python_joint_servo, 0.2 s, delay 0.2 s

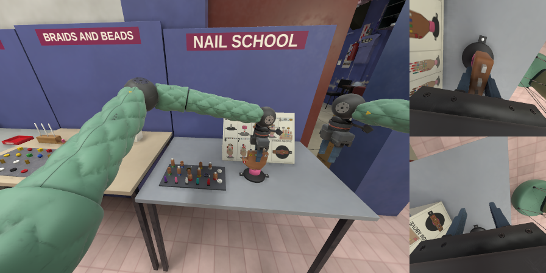R joints 107 47 -101 97 -79 90 -56, 811 -265 180, 0 0 -100, -97 -25 0, 53. L joints 109 24 -110 94 106 -77 -9, 800 4 113, 0 0 -100, -96 -27 0, 28. Torso joints 488. Camera 143 31 522, 84 32 -44, 35 -94 0
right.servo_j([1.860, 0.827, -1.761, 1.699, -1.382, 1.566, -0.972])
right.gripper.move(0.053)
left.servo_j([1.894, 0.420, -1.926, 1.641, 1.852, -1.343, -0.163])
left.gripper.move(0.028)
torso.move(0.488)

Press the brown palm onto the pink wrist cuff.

right.servo_j([1.862, 0.830, -1.760, 1.704, -1.382, 1.567, -0.969])
left.servo_j([1.898, 0.420, -1.921, 1.642, 1.855, -1.353, -0.162])
left.gripper.move(0.000)
